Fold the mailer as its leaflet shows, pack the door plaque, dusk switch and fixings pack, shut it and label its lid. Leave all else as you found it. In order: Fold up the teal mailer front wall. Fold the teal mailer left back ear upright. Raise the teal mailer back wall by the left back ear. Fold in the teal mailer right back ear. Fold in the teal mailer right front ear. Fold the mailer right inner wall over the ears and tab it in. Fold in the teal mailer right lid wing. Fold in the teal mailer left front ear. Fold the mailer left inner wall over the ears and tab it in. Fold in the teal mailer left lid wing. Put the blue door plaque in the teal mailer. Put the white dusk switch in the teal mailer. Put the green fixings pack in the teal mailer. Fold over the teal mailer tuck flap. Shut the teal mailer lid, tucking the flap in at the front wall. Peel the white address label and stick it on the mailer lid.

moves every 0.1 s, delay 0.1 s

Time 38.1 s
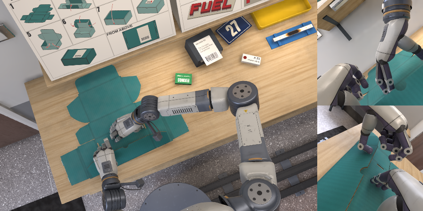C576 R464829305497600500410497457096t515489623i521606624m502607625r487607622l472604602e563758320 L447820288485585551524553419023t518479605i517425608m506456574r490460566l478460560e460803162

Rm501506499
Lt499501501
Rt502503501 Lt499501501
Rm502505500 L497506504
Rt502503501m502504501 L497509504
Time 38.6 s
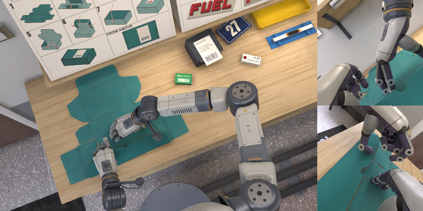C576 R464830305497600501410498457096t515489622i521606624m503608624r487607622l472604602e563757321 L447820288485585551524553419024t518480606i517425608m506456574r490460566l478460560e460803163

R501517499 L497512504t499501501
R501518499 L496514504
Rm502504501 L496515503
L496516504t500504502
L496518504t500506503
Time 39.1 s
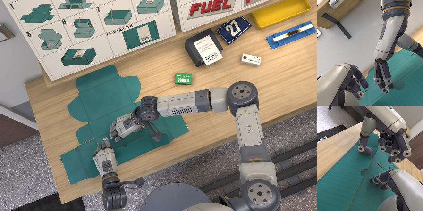C576 R464829305497600501410498457096t516489622i521606624m503607625r487607622l472604602e563758320 L447821288485585551524553419021t517477605i517425608m506456574r490460566l478461560e460803163

L496520504t500507503
Rm503504501 L496521504t501509503
Rt501504501m503503501 L495521504t501511504
L495522504t502513504
R501519499 L495523505t502515504
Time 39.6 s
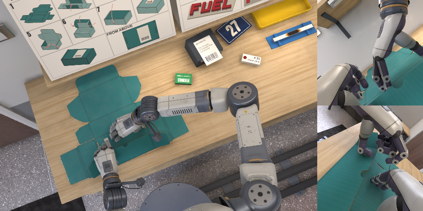C576 R464829305497600501410497458096t515489622i521606624m503607625r487607622l472604602e563758320 L447823288485585551524553419018t516474604i517425608m506456574r490460566l478460560e461803163

L495524505t502517504
L495525505t503519504
Lt504521504
R501519499m504502501 L494525505499500500500t505522503
Lt503524502
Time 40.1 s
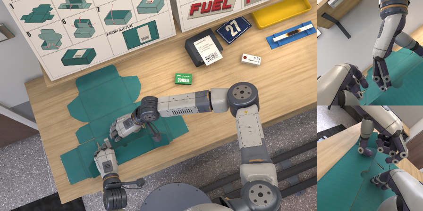C576 R464829305497600501409497458096t515489622i521606624m503607625r487607622l472604602e563758320 L447822288485584551524554419017t516473606i517425608m506456574r490460566l478461560e461803163

Lt503525501
Lt502525501
Rm504501501 L495526505t501525500
L495526505
L495526505t501523499
Lt501521499
L495526504t501520498
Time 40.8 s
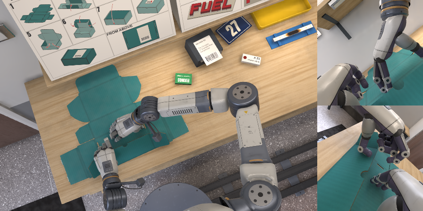C576 R464829305497600501409497458096t515489622i521606624m503607625r487607622l472604602e563758320 L447822288485584552524554419021t516477608i517425608m506456574r490460566l478461560e461803163

Rm505500502 Lt502518498
Lt502517498
Lt502516498
Rm504500501
Lt502515499
Rm504499501 L494524504
L494525504t503515499
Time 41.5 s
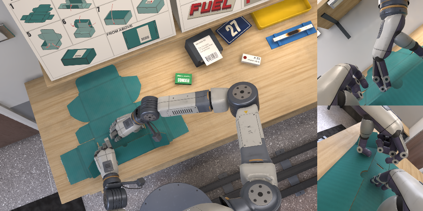C576 R464829305497600501409497458096t515488622i521606624m504607625r487607622l472604602e563758320 L447822288485585551524553419020t515476605i517425608m506456574r490460566l478460560e461803163

Lt503514499
hold
L494525505
R502520498 Lt503515500
hold
Rm504498502 L494525505
Lt503516501
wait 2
L494524505
L494515504t503517501
L495505502500500500500e494499496
Rm504497501 L497497499502502500500t503516501
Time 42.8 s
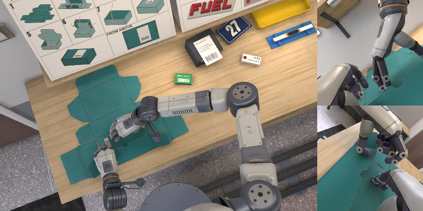C576 R464829305496600501409497458096t515488622i521606624m504607625r487607622l472604602e563758320 L447822288485585550524553418021t516476605i517425608m506456574r490460566l478461560e460803163

R502520498 L500491494503504500500t502511500
L504490488504505501500t502504498
Rt499505501m502498502 L507491485504506501500t501500497
Rt498505501 L507494485503506501500
L506496487503506500500
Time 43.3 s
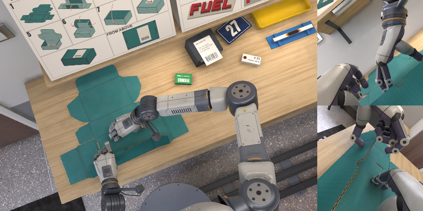C576 R463830305497600501409497458096t517487622i521606624m505606624r487607622l472604602e563758320 L449817284487583554518556419033t520489608i517425608m506456574r490460566l478461560e455801156

Rt498505501m502498503 L505499490502504500500t500502498
Rt497505501m501498503 L503502492501503500500
Rm501499503 L503502494501503500500
L502502494501503500500t499498499
Rt497505500 L502502494t498494499
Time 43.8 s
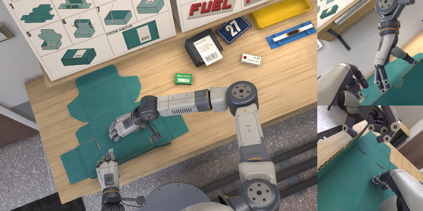C576 R463829305496600500409497458096t516487622i521606624m505606625r487607622l472604602e563758320 L452816278491581558512559420032t520488608i517425608m506456574r490460566l478460560e452797149

Rm501499502 L501503494501501500500
Rt496506501 L502504495t498495499
R503519498 L501502495501501499500
R503514499500499497500 L500494495497507499500t499499500
R503508501 L498485495493514500500
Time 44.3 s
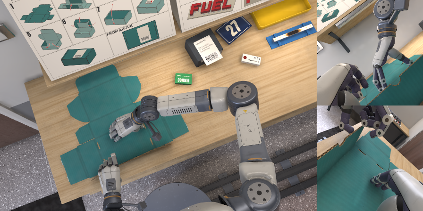C576 R464829305496600500409497458096t516487622i521606624m504606625r487607622l472604602e563758320 L454816274492580560510561421025t517481607i517425608m506456574r490460566l478461560e453794144

R503501502501500499500 L494479496491518500500t499500500
R503496501 L489481498489518500500
R507495494 L480487501489518501500
R511496485500499498500t501498500m499499499 L470495504489518502500
R514499482499498497500t502496500m499501498 L464500505489517502500
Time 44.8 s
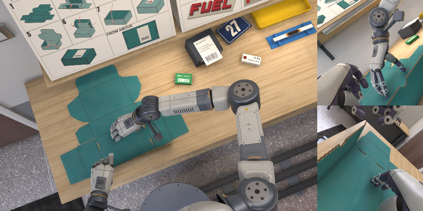C576 R465828304497600501409497458096t513493623i521606624m506605627r487607622l472604602e566757321 L450808272506588548487548413025t516481607i517425608m506456574r490460566l478460560e412781152

R512502483t502496500 L463501506490516502500e446441528
R508503489m499501499 L464506512490515503500e466461528
Rt501499500 L465513521491514504500e478479534
R501500499500500499500 L467520528491514504500e487495540
L467524532491515504500e494507544
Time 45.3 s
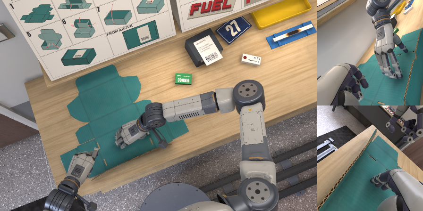C576 R470828298499600500410500457096t515488623i521606624m504606625r487607622l472604602e569757321 L433811276511595529461531413025t516481607i517425608m506456574r490460566l478460560e388758167

L469526535491516504500
L472527537492515504500
L478527539493514505500
L481528541494514505500
L488522532496510504500
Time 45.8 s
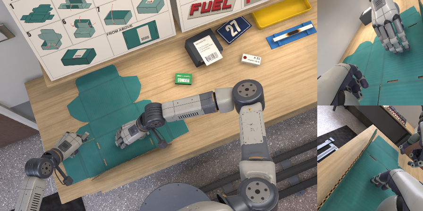C576 R470828298500600500410500457096t515488623i521606624m504606625r487607622l472604602e568756321 L417824293510599512438515423025t516481607i517425608m506456574r490460566l478460560e388765192

R500501501 L494512516498505502500
hold
hold
hold
hold
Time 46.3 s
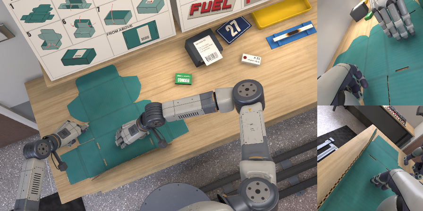C576 R470828298500600500410500457096t515488623i521606624m504606625r487607622l472604602e568756321 L414829301507599507430510429025t516481607i517425608m506456574r490460566l478460560e392768204

hold
L500501501
R500501500
hold
hold
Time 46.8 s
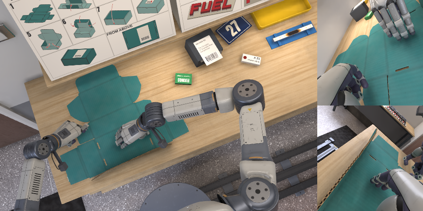C576 R470828298500600500410500457096t515488623i521606624m504606625r487607622l472604602e569757321 L414830302507599507431510429025t516481607i517425608m506456574r490460566l478460560e392768204

hold
R500502500
R500505500
R500507500
R500509500
R501511500
